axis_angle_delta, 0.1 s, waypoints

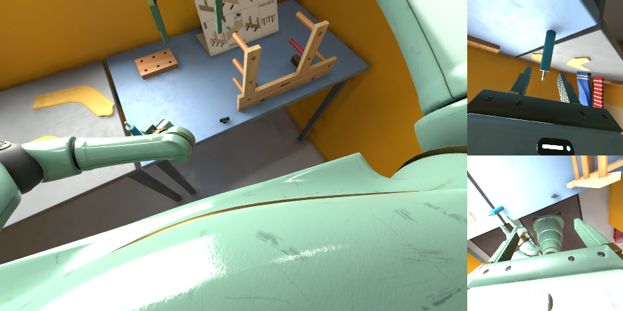R 514 -53 382, -1 0 -100, 1 -100 -1, 110. L 465 173 128, 65 56 -52, -64 77 2, 52. Base. Camera 97 -18 634, 37 -12 -92, -30 -95 0

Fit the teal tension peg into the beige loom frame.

right position: 0.0 0.0 0.0; rotation: -0.56 0.78 -0.28 0.3
left position: 0.1 0.4 -2.2; rotation: 0.59 -0.81 -0.03 7.0
base: 0.0 0.0 0.0
